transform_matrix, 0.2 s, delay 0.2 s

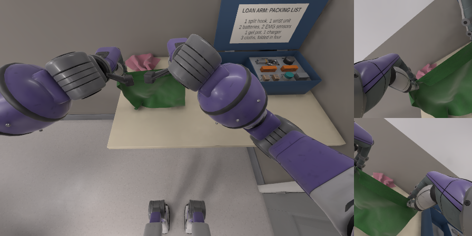R 515 6 991, 37 4 -93, 92 12 37, 0, tips 18 41 125, 22 55 127, 4 48 125, -13 47 122. L 516 182 968, 37 4 -93, -92 -9 -37, 0, tips 17 -39 125, 21 -54 127, 4 -52 126, -12 -47 122. Base. Head 0 60. Camera 156 0 1285, 50 0 -87, 0 -100 0
right matrix: -0.127 0.921 0.368 0.515 0.992 0.119 0.044 0.006 -0.003 0.371 -0.929 0.991; gripper: 0.000; thumb: 0.018 0.041 0.125; index: 0.022 0.055 0.127; middle: 0.004 0.048 0.125; ring: -0.013 0.047 0.122
left matrix: 0.094 -0.925 0.369 0.516 -0.996 -0.087 0.036 0.182 -0.001 -0.371 -0.929 0.968; gripper: 0.000; thumb: 0.017 -0.039 0.125; index: 0.021 -0.054 0.127; middle: 0.004 -0.052 0.126; ring: -0.012 -0.047 0.122
base: 0.000 0.000 0.000
head: -0.001 1.049

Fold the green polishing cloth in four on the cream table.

right matrix: -0.121 0.925 0.360 0.533 0.993 0.113 0.042 -0.012 -0.002 0.363 -0.932 0.983; thumb: 0.017 0.060 0.117; index: 0.020 0.040 0.122; middle: 0.004 0.044 0.123
left matrix: 0.089 -0.928 0.361 0.534 -0.996 -0.083 0.034 0.164 -0.002 -0.363 -0.932 0.961; thumb: 0.017 -0.061 0.117; index: 0.020 -0.039 0.121; middle: 0.005 -0.045 0.123
